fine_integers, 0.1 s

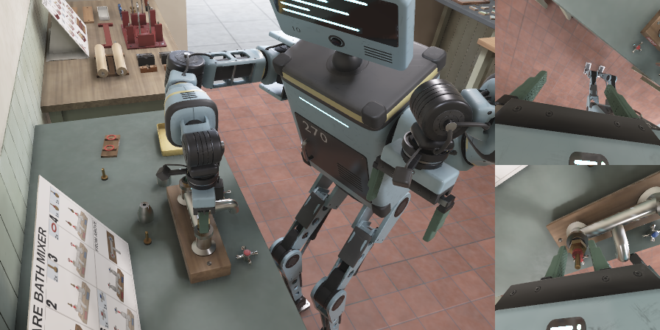R 520 -1 135, -1 0 -100, -50 -87 0, 41. L 339 351 342, 0 0 -100, 0 -100 0, 110. Base. Camera 900 587 850, -51 -60 -62, -79 62 5
51958,-64,13464,30346,-8113,-96,4052,33865,35149,34192,-31409,-1,8,11000,0,0,0

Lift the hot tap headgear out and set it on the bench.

51947,-52,13472,27821,-14627,-87,4052,33860,35145,34223,-31406,3,1,11000,-4,-7,0
